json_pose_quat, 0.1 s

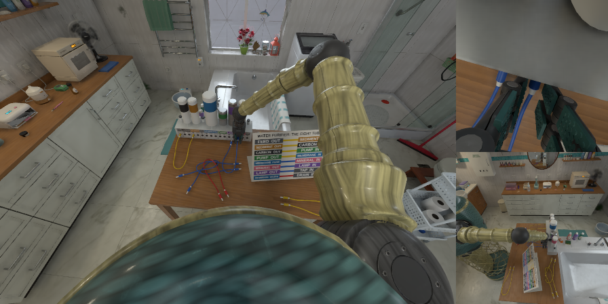R 802 -316 856, 2 -2 -100, -38 -92 1, 22. Base. Head -18 52. Camera 122 -24 1662, 59 -19 -79, -31 -95 0
{"arm": {"position": [0.802, -0.316, 0.856], "rotation": [0.007, 0.981, -0.195, 0.011], "gripper": 0.022}, "base": [0.000, 0.000, 0.000], "head": [-0.312, 0.908]}

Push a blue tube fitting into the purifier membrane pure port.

{"arm": {"position": [0.800, -0.312, 0.879], "rotation": [0.007, 0.979, -0.205, 0.013], "gripper": 0.026}}
